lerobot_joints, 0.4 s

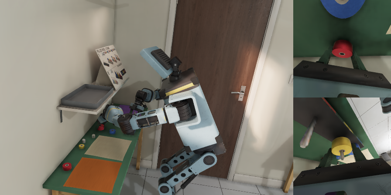R joints 69 51 -52 132 61 -77 5, 416 -145 76, 23 41 -88, -88 47 0, 57. L joints 97 6 -82 67 49 -58 36, 651 -48 23, 46 -27 -85, 50 87 -1, 57. Torso joints 369. Base. Camera 162 1384 804, 10 -94 -33, -99 -13 9
{"right_j1.pos": 68.7, "right_j2.pos": 51.4, "right_j3.pos": -52.4, "right_j4.pos": 132.3, "right_j5.pos": 60.9, "right_j6.pos": -76.8, "right_j7.pos": 5.4, "right_grip.pos": 52, "left_j1.pos": 97.1, "left_j2.pos": 6.4, "left_j3.pos": -82.4, "left_j4.pos": 67.2, "left_j5.pos": 49.5, "left_j6.pos": -58.5, "left_j7.pos": 35.9, "left_grip.pos": 52, "t1.pos": 369.0, "forward.pos": 0.0, "left.pos": 0.0, "turn_left.pos": 0.0}

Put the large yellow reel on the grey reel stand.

{"right_j1.pos": 67.3, "right_j2.pos": 51.3, "right_j3.pos": -53.1, "right_j4.pos": 131.7, "right_j5.pos": 59.6, "right_j6.pos": -75.6, "right_j7.pos": 4.8, "right_grip.pos": 47, "left_j1.pos": 97.1, "left_j2.pos": 6.4, "left_j3.pos": -82.4, "left_j4.pos": 67.3, "left_j5.pos": 49.4, "left_j6.pos": -58.5, "left_j7.pos": 36.0, "left_grip.pos": 47, "t1.pos": 369.0, "forward.pos": 0.3, "left.pos": -0.2, "turn_left.pos": 0.0}
